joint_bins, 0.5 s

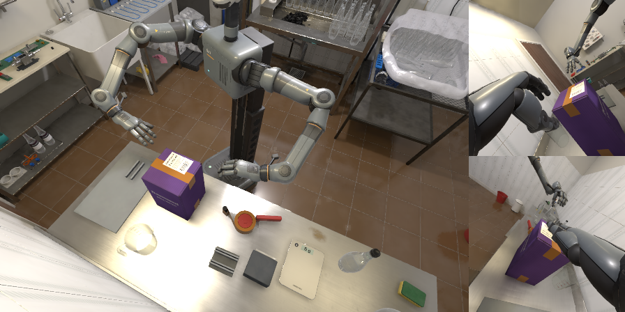R joints 98 36 -120 61 6 63 73, 595 38 341, -7 24 -97, -29 92 25, 25, tips 58 103 74, 33 142 97, 6 148 107, -22 144 97. L joints -60 80 34 97 -2 59 72, 413 467 399, 46 -45 -77, -55 54 -64, 52, tips 17 -12 124, 27 -81 125, 6 -81 125, -16 -81 121. Torso joints 819. Base. Camera 706 819 1195, -38 -42 -83, -79 62 4

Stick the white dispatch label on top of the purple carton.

125 134 129 124 129 135 124 69 128 128 128 128 128 128 128 127 130 128 128 128 128 128 128 128 128 128 128 139 128 128 128 128 128 128 128 128 128 128 128 128 128 128 128 128
